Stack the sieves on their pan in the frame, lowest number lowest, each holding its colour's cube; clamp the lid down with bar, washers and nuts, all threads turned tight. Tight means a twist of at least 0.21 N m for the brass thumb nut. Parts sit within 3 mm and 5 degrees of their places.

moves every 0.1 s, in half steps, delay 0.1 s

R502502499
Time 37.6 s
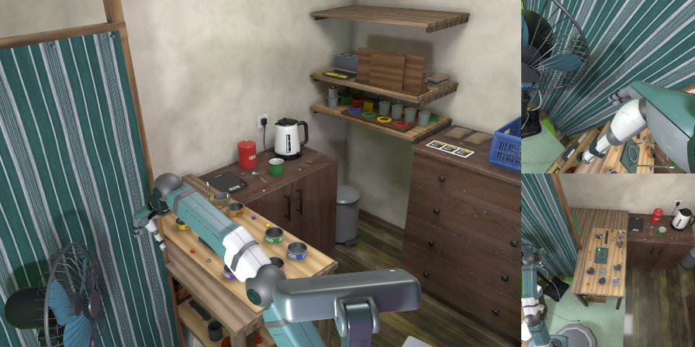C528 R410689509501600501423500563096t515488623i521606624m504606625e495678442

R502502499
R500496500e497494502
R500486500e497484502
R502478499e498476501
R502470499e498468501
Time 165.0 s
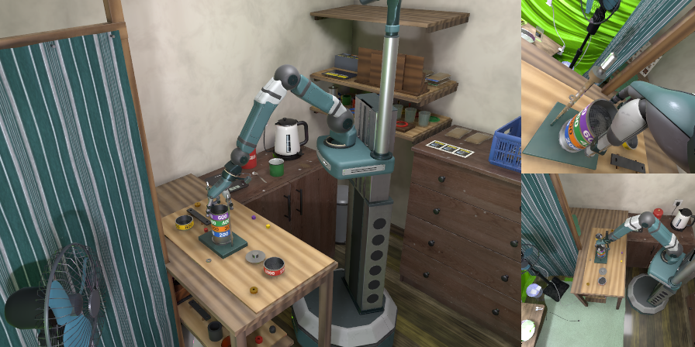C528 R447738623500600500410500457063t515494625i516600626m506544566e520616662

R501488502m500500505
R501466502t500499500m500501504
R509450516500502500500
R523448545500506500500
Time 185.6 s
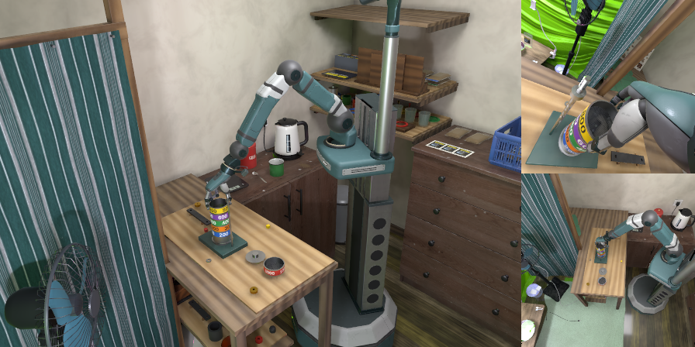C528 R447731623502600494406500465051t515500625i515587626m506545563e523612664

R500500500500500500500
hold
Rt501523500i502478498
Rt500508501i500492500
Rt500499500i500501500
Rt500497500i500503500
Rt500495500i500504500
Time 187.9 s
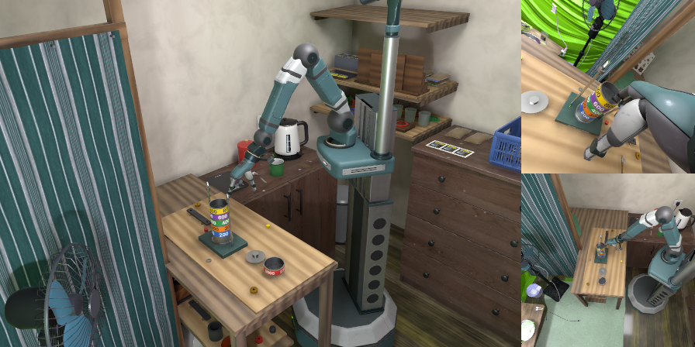C528 R473725635500600499409500458066t515492624i515602625m506543574e540598672

R561576529504494502500
R557582526504492502500
R553584524506492501500
R550586524506494501500
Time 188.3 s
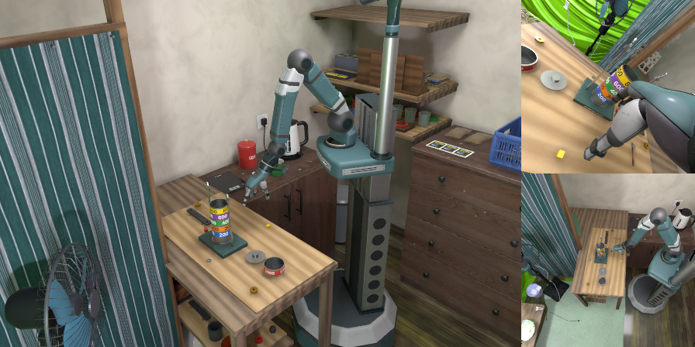C528 R486741641498600502412499453066t515492624i515602625m506543574e534603669

R545582523503494501500
R541576521503496501500
R529560514
R516544509
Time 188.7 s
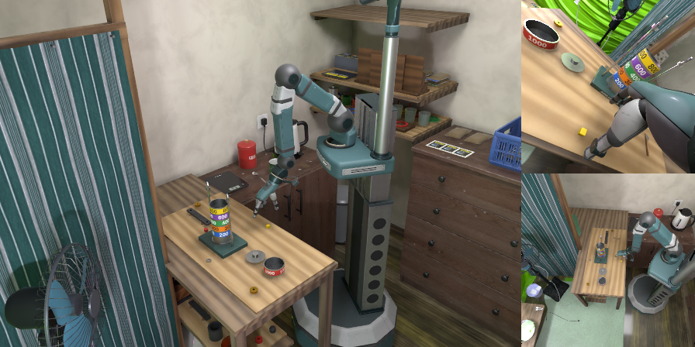C528 R494756645498600504413500450066t515492624i515602625m506543574e521615662

R505524504
R501508502
hold
hold
R500502500t500513500i500485501
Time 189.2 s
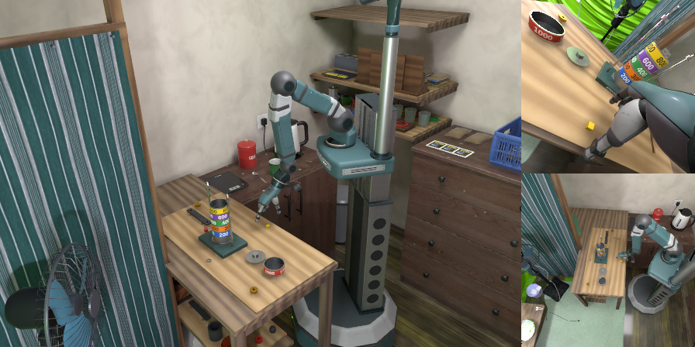C528 R496762647498600505414500450066t515492624i515602625m506543574e517621660

R500506500
R500510500t500512500i500487500
R500512500t500511500i500490500
R500514500t500513500i500489500
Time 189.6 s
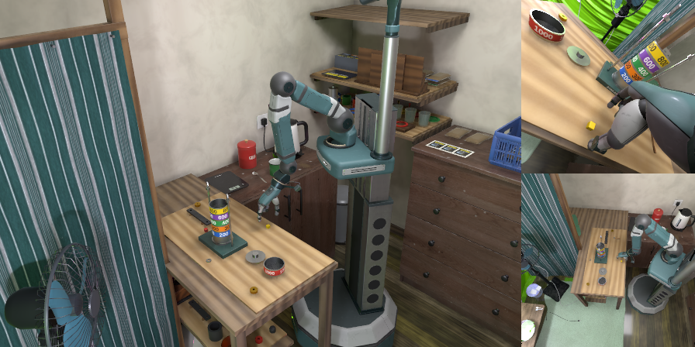C528 R496763646498600505414500450046t515504624i515588626m506543574e516622660

R498516501t500513500i500488500
R498520501t500510500i500490500
R501526502t500507500
R501530502t500502500
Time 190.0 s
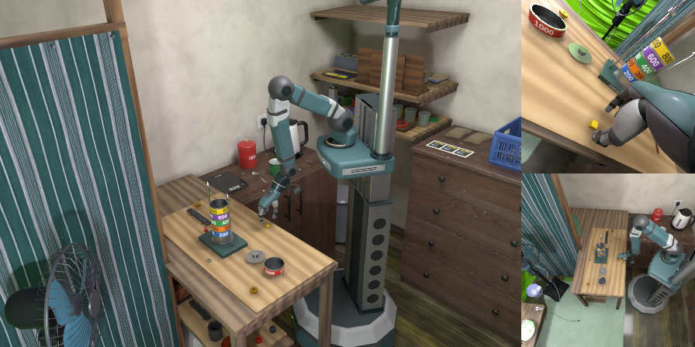C528 R496766647498600505413500450026t515518625i515575626m506543574e514626659

R499534503t500503500
R498530501t501504499i501493499
R498520501t501500500i500499500
R500510500t500501500
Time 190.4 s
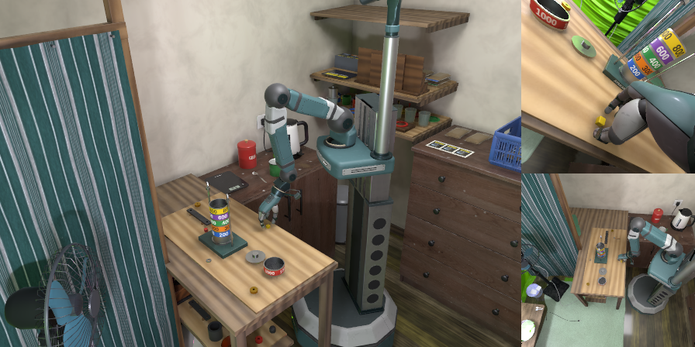C528 R496773647498600505413500450020t515522624i515571625m506543574e510633657

Rt500499500
hold
hold
Rt500505500i500494500
hold
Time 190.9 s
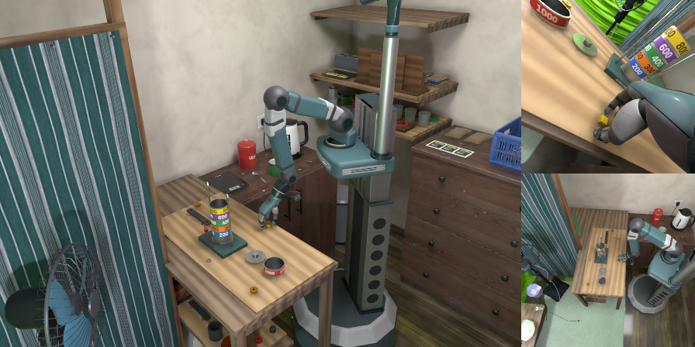C528 R496774647498600505413500450019t515522624i515571626m506543574e509634657

Ri500494500
Rt500504500i500494500
Rt499504500i500494500
Rt500504500i501494500
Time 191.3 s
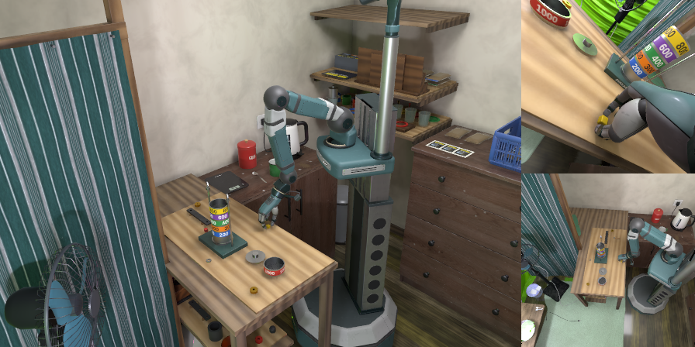C528 R496774647498600505413500450010t515528624i515563626m506543574e509634657

Rt500504500i501493500
Rt500504500i501494500
Rt500502500i500496499
Rt501508497i501491496m500500498
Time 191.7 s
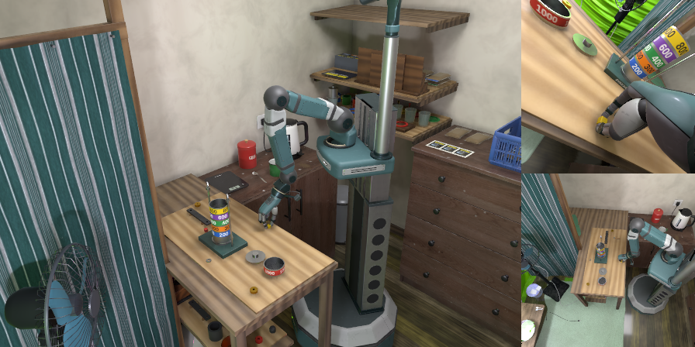C528 R496774647497600505413500450005t515531625i516558627m506543574e509634657

Rt501514495i502486494m500500497
Rt502516495i503485494m500500497
R500498500t501516495m500500497
R500494500m500500497
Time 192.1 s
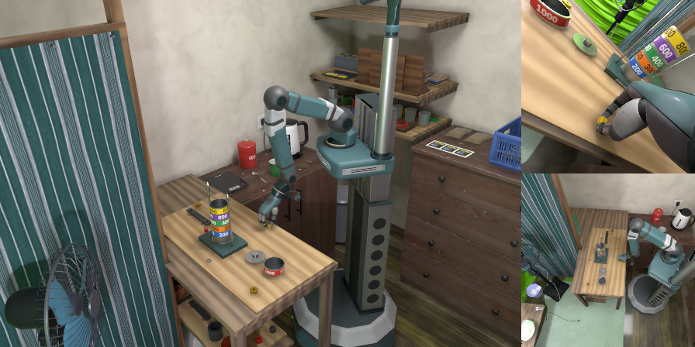C528 R496774647498600505413500450003t515532624i516557625m506544571e509634657

R500482500i502485494m500500497
R498464501m500500497
R489442495
R474422486t502515495m500500497
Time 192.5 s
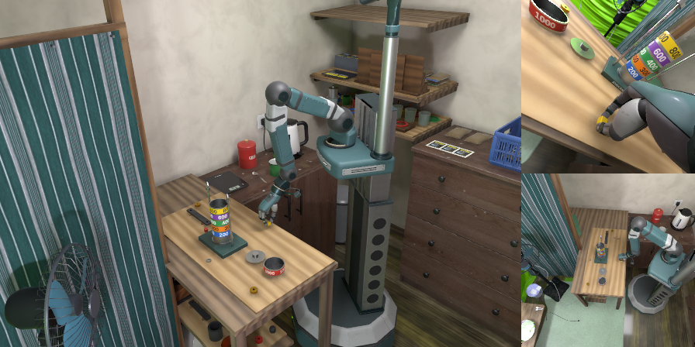C528 R496770647497600505413500450003t515532624i516557625m506544568e511630658

R461412478
R451410475502498499500
R447414473503498498500m500500497
R444416471
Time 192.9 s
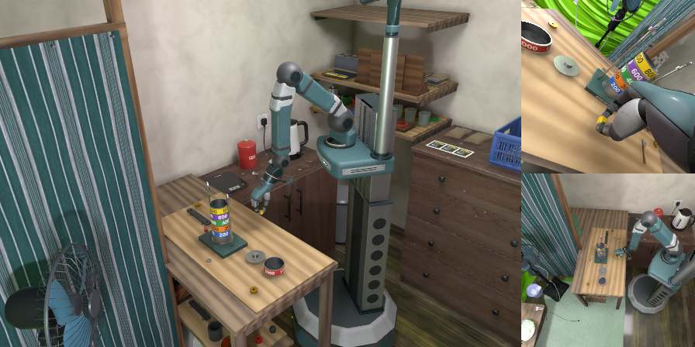C528 R487751642498600505414501449003t515532624i516557625m506544565e523613663

R440418469502498496500
R439420467
R436424466502498499500
R433430466502498499500
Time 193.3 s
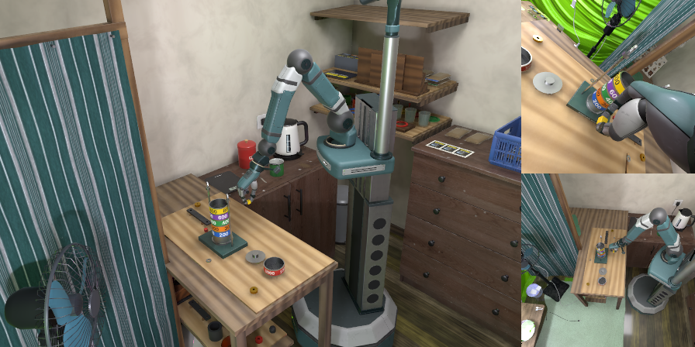C528 R474734636500600507414504448003t515532624i516557625m506544563e533603668

R426438463503498498500m500501500
R420448458503498498500
R420464458502498499500
R422482461502498499500
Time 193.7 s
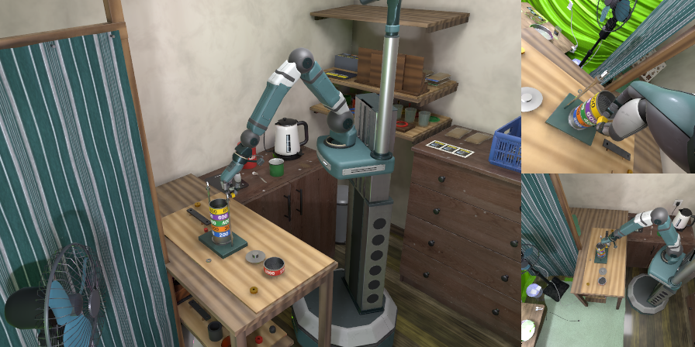C528 R459722628501600509415506447003t515532624i516557625m507545563e535602669

R438498470
R461512483
R483514492
R495508496
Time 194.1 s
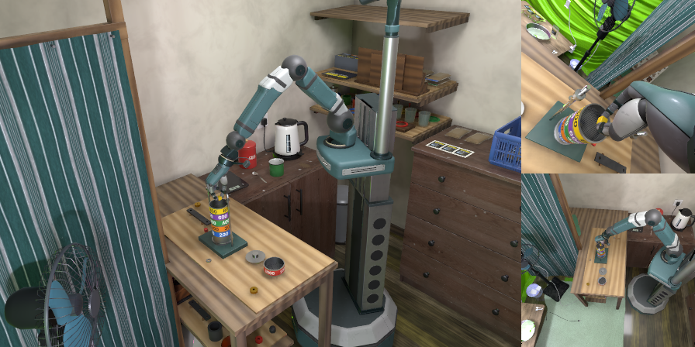C528 R448722623502599510416507447003t515532624i516557625m507545563e528608665

hold
hold
hold
R498514501
R497528499
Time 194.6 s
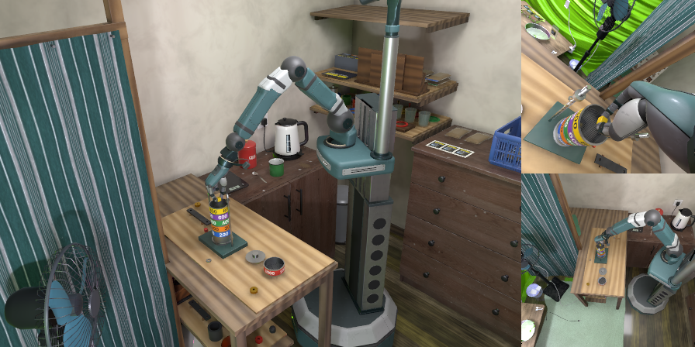C528 R447723622502600510416507447003t515532624i516557625m507545563e527609665

R497536499
R500536500
R500528500
R501518502
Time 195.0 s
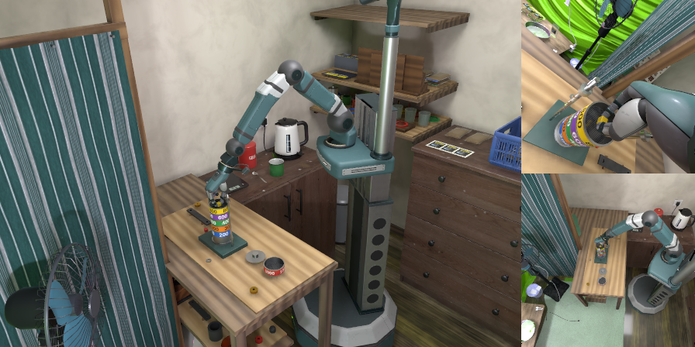C528 R447728622502600510416507447003t515532624i516557625m507545563e524612663

R500508500
hold
hold
hold
Rt501508498i501492497
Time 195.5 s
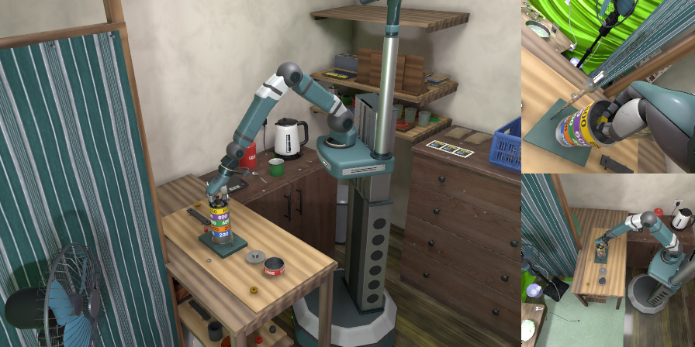C528 R447732622502600510416507447003t515532624i516557625m507545563e523613663

Rt501500500i500499500
Rt500498500i500502500
Rt500496500i500504500
hold
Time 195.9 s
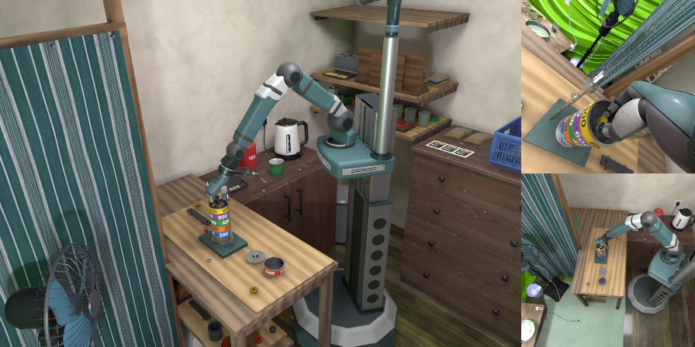C528 R447732622502600510416507447006t516531624i516558626m507545563e523613663

hold
Rt500501500i499504500m500501503
Rm500500505
R500488500m500497506
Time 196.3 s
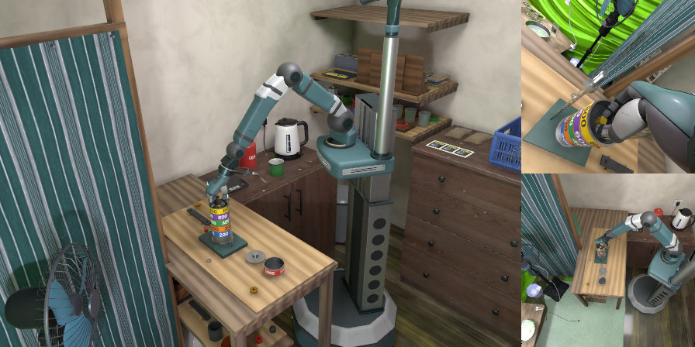C528 R447732622502600510416507447010t515528624i516561626m507545563e523613663

R500464500m500499506
R517446503m500501504
R544440508500498500500m500501504
R573454508500496500500
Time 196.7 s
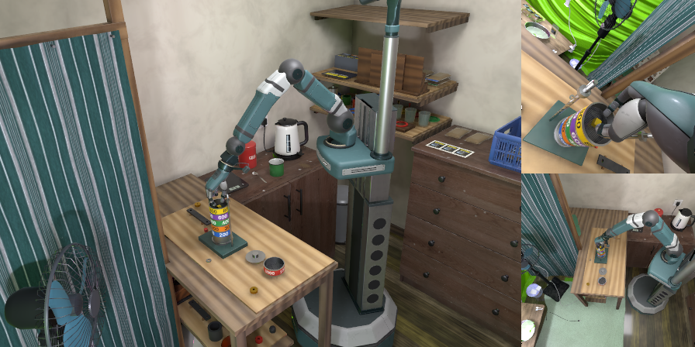C528 R447727622502600510416507447009t516529624i515565626m507543570e526609664

R593484502497494499500m500499503
R599514485497492499500
R594532467496488501500
R585544447496486501500
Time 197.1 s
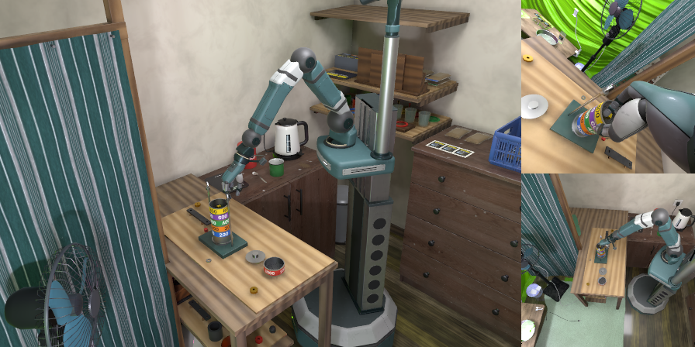C528 R463720623501600508417505444009t516529624i515565626m507544574e537601667

R576550434494484499500
R564552424496484498500
R559556420496484498500
R555556418496484501500
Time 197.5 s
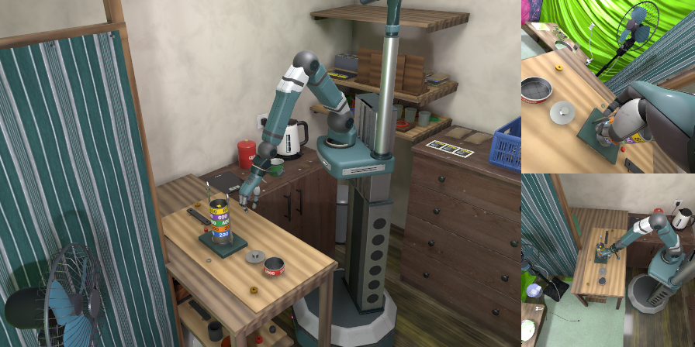C528 R479729612500600505424503435009t516529624i515565626m507543574e538603659

R553558418496484501500
R549558416494484499500
R549560416496486498500
R545558421497486499500
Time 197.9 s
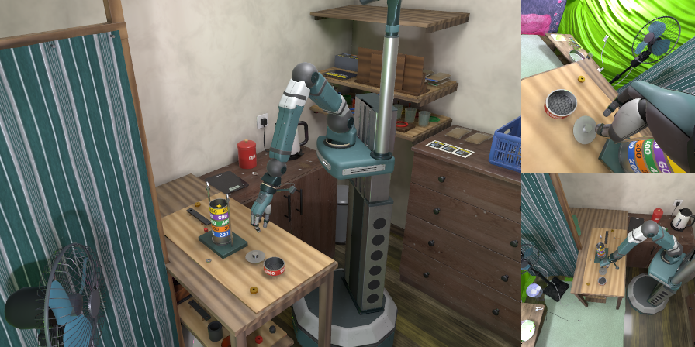C528 R490741595500600503432502427009t516529624i515565626m507543574e536612646

R541556426497486499500
R532550441496490501500
R522544461497494499500
R514530481500496500500
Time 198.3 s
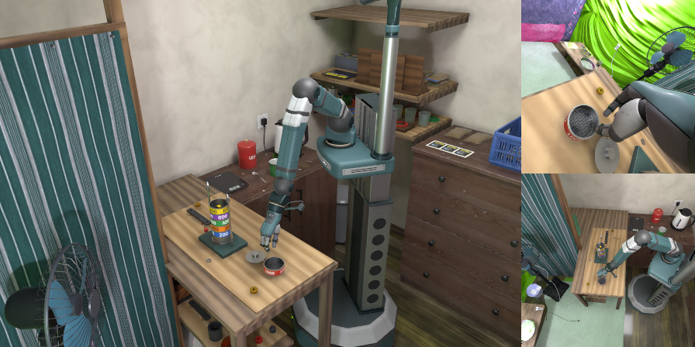C528 R499755578500600500440500420009t516529624i515565626m507543574e536623634

hold
hold
R500500500
hold
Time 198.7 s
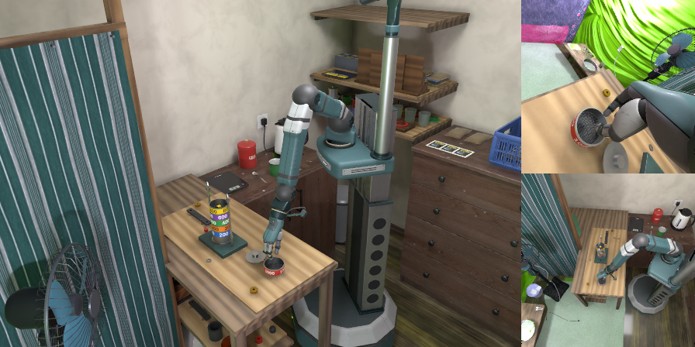C528 R500758575500600500442500419009t516529624i515565626m507543574e536626632

R500502500t500488501i500512500
R500506500t500476501i500524500
R500512500t499466500i499533500
R500516500t500468498i501530498
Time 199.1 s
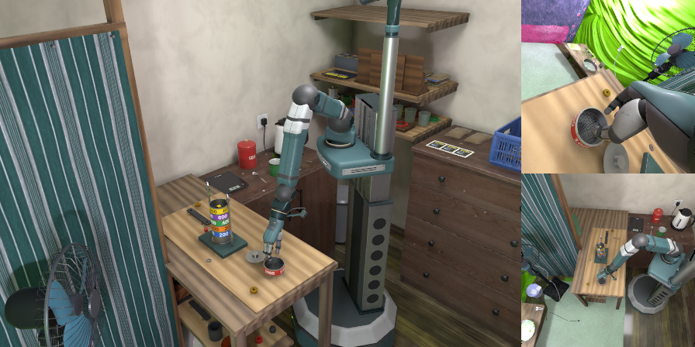C528 R500759575500600500442500419024t515520625i515575626m507543574e536627631

R500520500t500480498i501519497
R500524500t500490498
R501532502i500503499
R500538500
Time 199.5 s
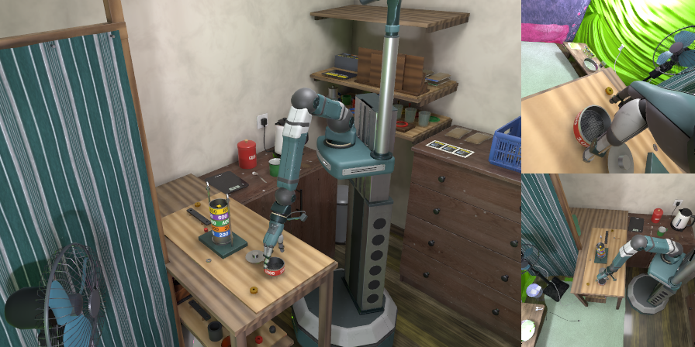C528 R500763575500600500442500419070t515489623i516604624m507543574e535630630

R500536500
R500526500
R501514502
hold
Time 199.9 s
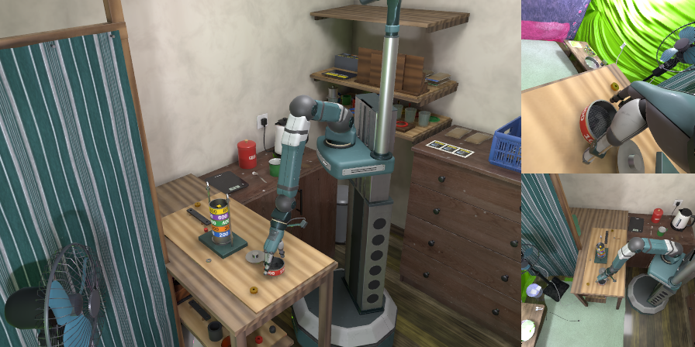C528 R500770575500600500442501419071t515488623i515605624m507543574e533636627

hold
hold
Rt500511501i500489501
hold
Rt500514501i500487501
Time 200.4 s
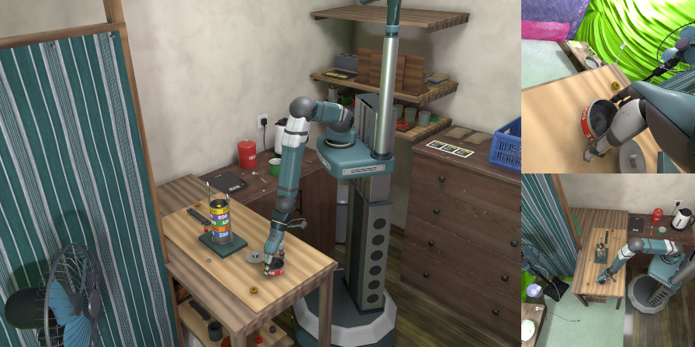C528 R500771575500600500442500419063t515493624i515599625m507543574e533636627

Rt500512500i500487500
Rt500503500i500496500
Rt500511501i500488501m500500498
Rt501523500i501477500m500500497
Rt502532498i502470498m500500497
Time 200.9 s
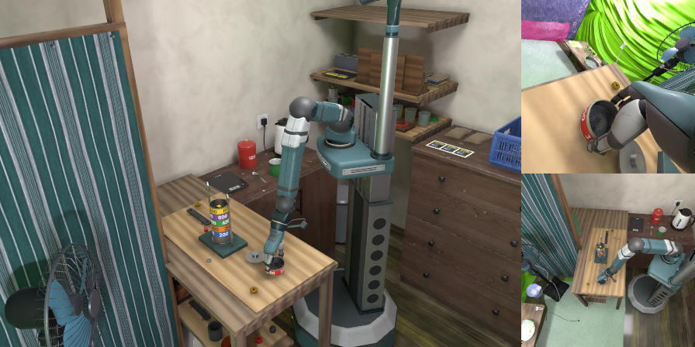C528 R500771575500600500442500419050t515501624i515590625m507543573e533636627

R500498500m500500497
R500496500t501532498i502470497m500500497
R498484501m500500497
R498464504m500500497
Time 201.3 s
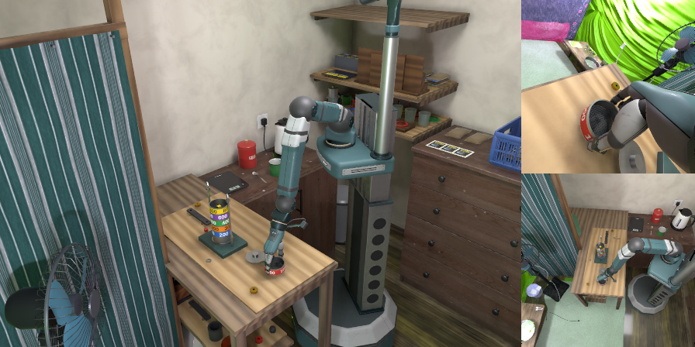C528 R500770575500600500442500419049t515502625i515590626m507544570e533636627

R492444517500504500500
R484428537500508500500t502531497m500500497
R474424554499512498500
R468426566499516498500m500500497
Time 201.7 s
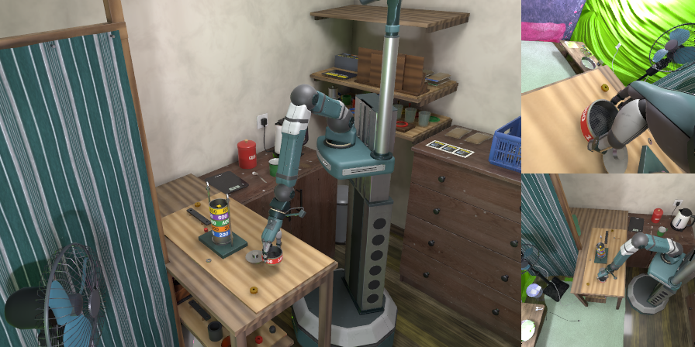C528 R498758580500600500439500421049t515503625i515590626m507544566e534627632

R464430571499518498500
R463434574499520498500
R463436574499520498500m500501498
R460436573499520498500
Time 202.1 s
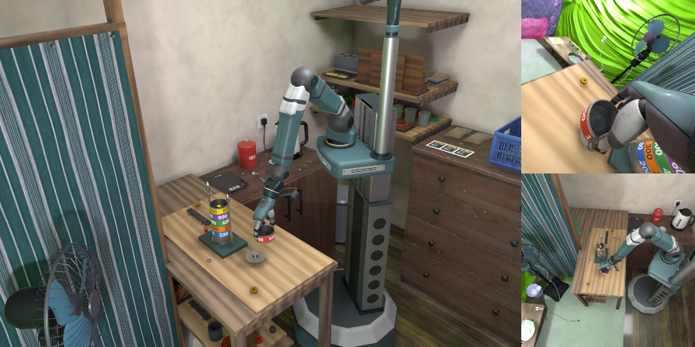C528 R492745593501600499430500429049t515503625i515590626m507544564e535614645

R458438573499522498500
R456438574499522498500
R452440572499522498500
R445440569499522498500
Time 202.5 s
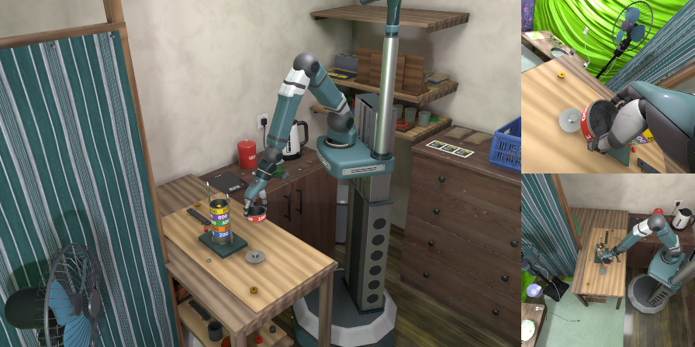C528 R483731609502600496419499442049t515503625i515590626m507545562e539604658

R438444565499524498500
R428448557499524498500
R417458545499522498500
R407470530499520498500
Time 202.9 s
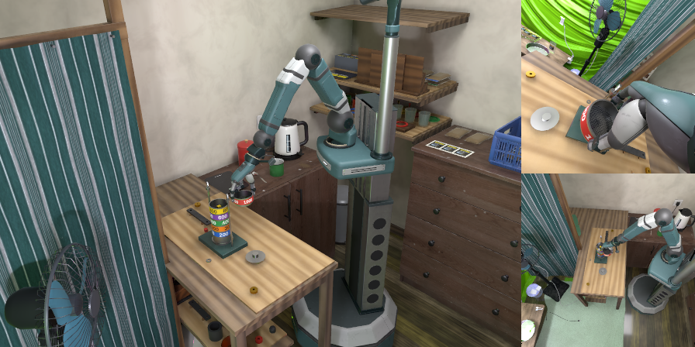C528 R470719622503600495410500456049t515503625i515590626m507545562e541599668

R404484515497516499500
R411496501498510501500
R432506493
R458514495500502500500
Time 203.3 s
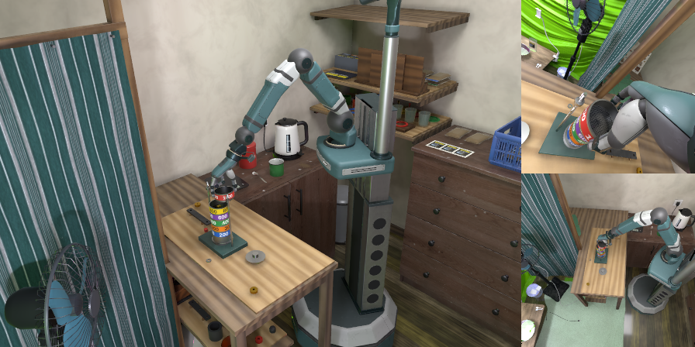C528 R452717623503600493406500465049t515503625i515590626m507545562e534602669

R479514498
hold
R498500501499500503500
hold
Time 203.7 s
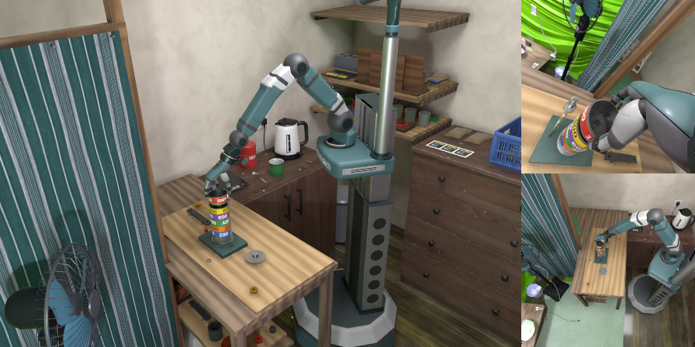C528 R448719623503600493406500466049t515503625i515590626m507545562e530606667

hold
R499506498
R499512498
R499514498
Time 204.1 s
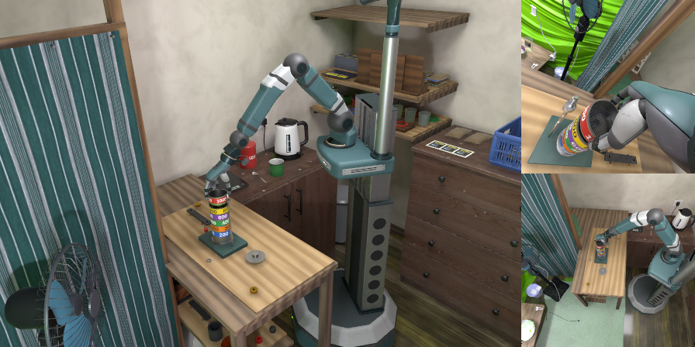C528 R447720623502600493406500466049t515503625i515590626m507545562e529606667

R500512500
R499508503
R499504506
R498504504504496502500
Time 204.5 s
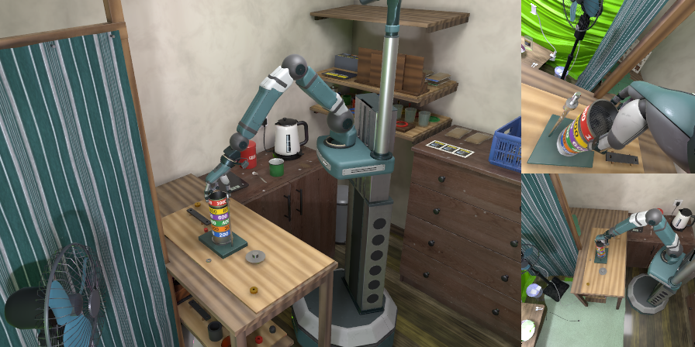C528 R447722623502600493406500466049t515503625i515590626m507545562e528607666

R500506500507490503500
R501508494509486503500
R503508493509486503500
R502506496507490503500
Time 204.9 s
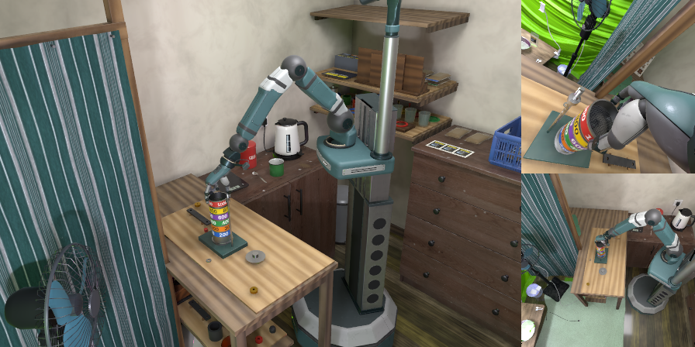C528 R447723623501600498409500459049t515503625i515590626m507545562e527608666

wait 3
Rt502523499i502477499
Rt500508500i500492500
Rt500499500i500501500
Rt500497500i500503500
Rt500495500i500505500
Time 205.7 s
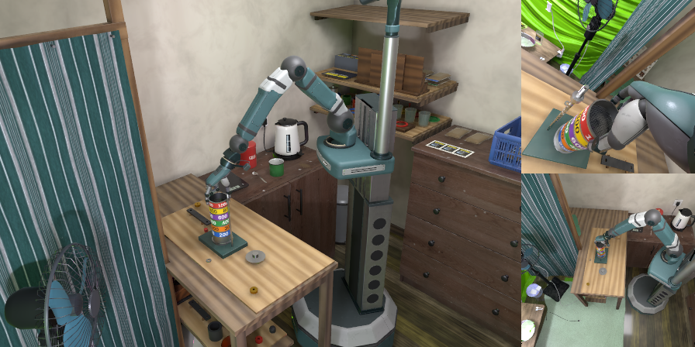C528 R447724623500600500410500456050t515502624i515591625m507545562e527608665

Rt500491500i500511499m500499505
Ri500509499m500498507
Rm500498508
Rm499500506
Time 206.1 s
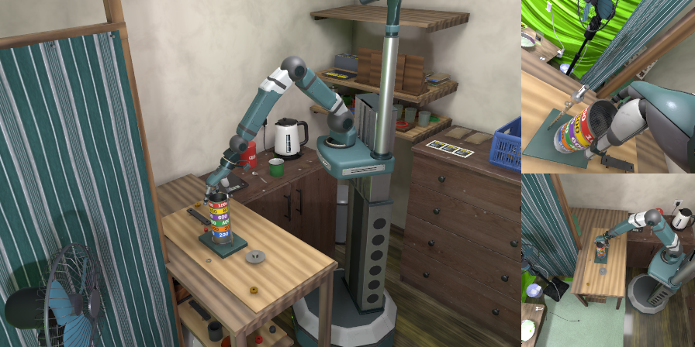C528 R447724623500600500410500456066t515492624i515602625m507543568e527608665

Rm499501505
R500496500
R500476500
R497454507
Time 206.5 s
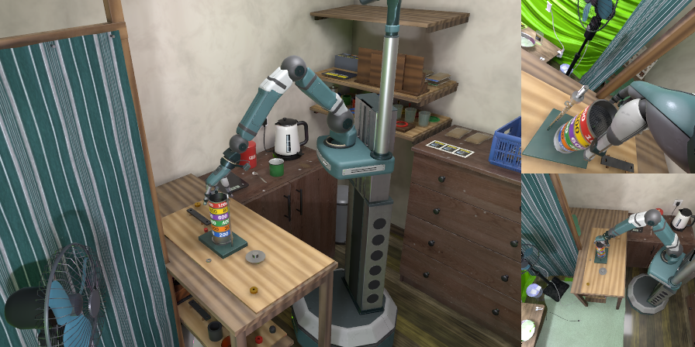C528 R447723623500600500410500456066t515491624i515602625m506543574e527608666

R483442531500506500500
R466448560500512500500
R452478579501516502500
R448516584503514501500
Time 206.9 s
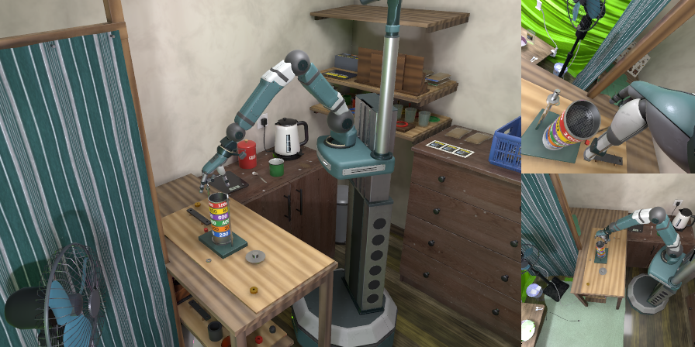C528 R444714629500600500408500460067t515491624i515602625m506543574e531604670

R453554573503512501500
R460582559504508502500
R469598543504504502500
R474606530
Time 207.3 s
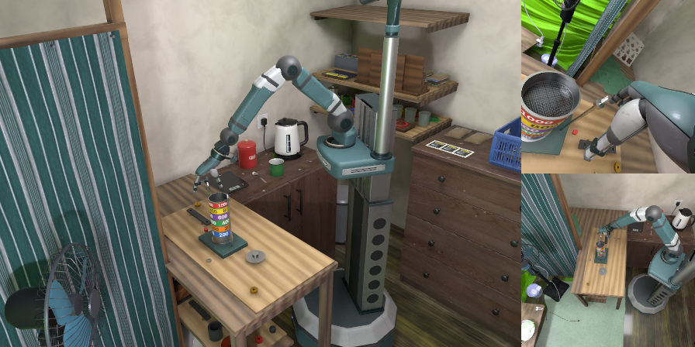C528 R434725644499600502405500469067t515491624i515602625m506544574e523609673

R480608516503500501500
R482608505504498502500
R483602492501496502500
R485592486501496502500
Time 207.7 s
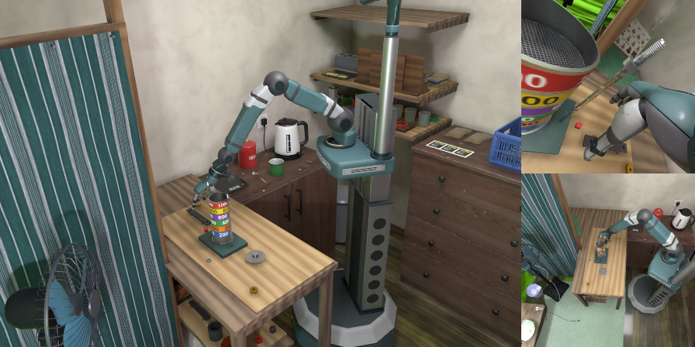C528 R430745647499600504405500468067t515491624i515602625m506544574e510624672

R490570485
R494548492
R498524497
hold
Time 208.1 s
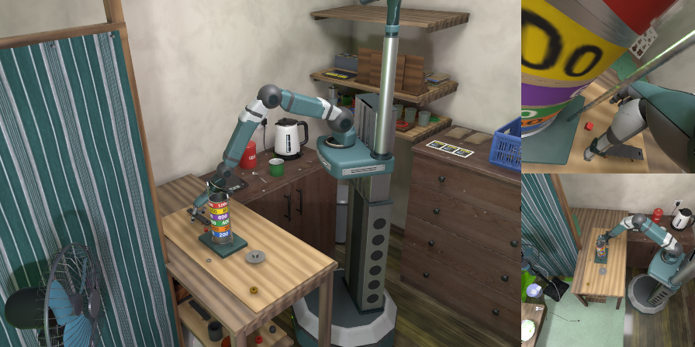C528 R428761645499600505406500467067t515491624i515602625m506544574e503636669

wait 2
R500500500
Rt501506500i500493501
R500504500t501513500i500485501
R500506500t500512500i500486501
